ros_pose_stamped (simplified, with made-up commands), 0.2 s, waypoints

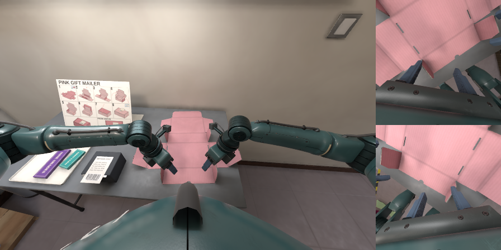R 367 -93 102, -1 28 -96, 64 -74 -22, 60. L 363 82 102, 8 -25 -97, -70 -70 12, 78. Base. Head 0 44. Camera 111 0 565, 72 0 -69, 0 -100 0
right_pose: {position: {x: 0.3670, y: -0.0930, z: 0.1017}, orientation: {x: -0.932, y: -0.334, z: -0.045, w: 0.134}}
right_gripper: {position: 0.0605}
left_pose: {position: {x: 0.3633, y: 0.0819, z: 0.1019}, orientation: {x: 0.918, y: -0.375, z: 0.084, w: 0.101}}
left_gripper: {position: 0.0780}
base: {forward: 0.0000, left: 0.0000, turn_left: 0.000}
head: {pan: -0.001, tilt: 0.768}

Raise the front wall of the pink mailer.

right_pose: {position: {x: 0.3676, y: -0.0704, z: 0.0997}, orientation: {x: -0.867, y: -0.491, z: -0.043, w: 0.076}}
right_gripper: {position: 0.0960}
left_pose: {position: {x: 0.3629, y: 0.0953, z: 0.1110}, orientation: {x: 0.839, y: -0.536, z: 0.086, w: 0.026}}
left_gripper: {position: 0.0996}
